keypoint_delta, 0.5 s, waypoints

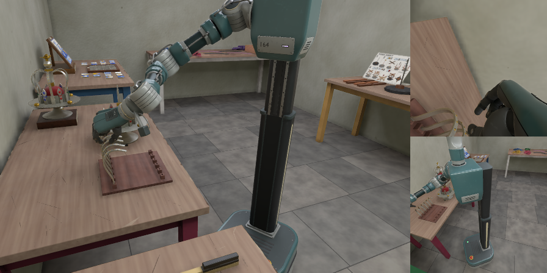R -316 381 817, -30 82 49, -91 -8 -42, 8, tips 15 30 125, 15 63 125, 6 43 74, -10 40 66, -21 39 60. Base. Camera 1308, 1 40 92, 100 -3 0

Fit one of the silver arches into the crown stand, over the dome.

R493546471496498503496498502t499500500i500500501m500500500r500500500l500501500 B500500500
